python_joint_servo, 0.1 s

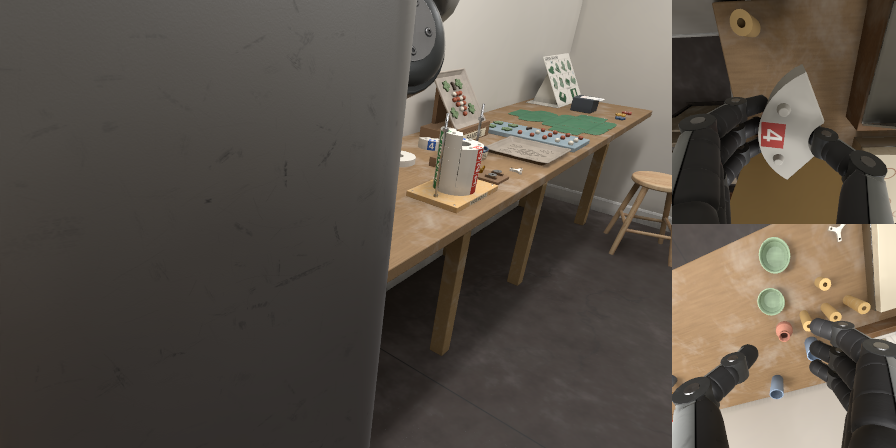R joints -27 138 27 105 -68 37 45, 502 -369 352, 0 0 -100, 0 100 0, 49, tips 0 -35 144, 23 33 146, 0 33 146, -23 33 146. L joints 110 46 -125 75 -74 18 -144, 598 418 187, -1 1 -100, 15 -99 -1, 34, tips 0 25 144, 23 -23 146, 0 -27 147, -23 -23 146. Torso joints 755. Base. Camera -309 49 536, 75 -50 -44, -53 -84 5
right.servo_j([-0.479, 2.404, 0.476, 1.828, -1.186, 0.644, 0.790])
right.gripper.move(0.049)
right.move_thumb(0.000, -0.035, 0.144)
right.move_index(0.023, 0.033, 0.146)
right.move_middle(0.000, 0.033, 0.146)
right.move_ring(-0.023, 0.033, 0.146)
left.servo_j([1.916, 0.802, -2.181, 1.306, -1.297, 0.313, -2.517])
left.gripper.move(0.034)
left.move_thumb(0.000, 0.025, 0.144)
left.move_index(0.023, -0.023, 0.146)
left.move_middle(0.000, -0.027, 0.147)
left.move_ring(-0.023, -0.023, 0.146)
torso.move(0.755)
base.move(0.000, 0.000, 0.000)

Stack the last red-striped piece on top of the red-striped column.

right.servo_j([-0.478, 2.402, 0.476, 1.830, -1.185, 0.642, 0.790])
right.gripper.move(0.050)
right.move_thumb(0.000, -0.035, 0.145)
left.servo_j([2.033, 0.794, -2.198, 1.403, -1.354, 0.355, -2.389])
left.gripper.move(0.019)
left.move_thumb(0.000, 0.008, 0.138)
left.move_index(0.023, -0.014, 0.143)
left.move_middle(0.000, -0.012, 0.143)
left.move_ring(-0.023, -0.015, 0.144)
